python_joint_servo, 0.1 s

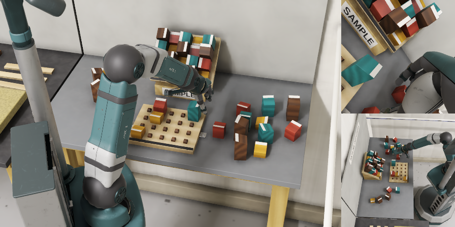R joints -42 17 118 3 -21, 460 364 120, 23 -9 -97, 51 86 4, 31, tips 15 14 124, 15 79 125, 7 43 74. Torso joints 590. Base. Camera 52 -913 1270, 16 73 -66, 97 -25 -4
arm.servo_j([-0.735, 0.305, 2.055, 0.057, -0.375])
arm.gripper.move(0.031)
arm.move_thumb(0.015, 0.014, 0.124)
arm.move_index(0.015, 0.079, 0.125)
arm.move_middle(0.007, 0.043, 0.074)
torso.move(0.590)
base.move(0.000, 0.000, 0.000)

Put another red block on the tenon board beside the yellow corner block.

arm.servo_j([-0.664, 0.358, 2.051, 0.026, -0.464])
arm.move_thumb(0.015, 0.015, 0.125)
arm.move_index(0.015, 0.078, 0.125)
